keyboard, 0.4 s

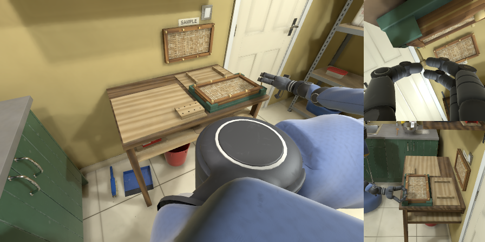R 500 478 926, -44 20 87, -83 -46 -31, 3, tips 0 -15 159, 15 12 161, -15 9 159. Base. Head -63 42. Camera 583, 0 67 74, 100 0 0

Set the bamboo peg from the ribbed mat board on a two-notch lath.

> f3 s1 x3
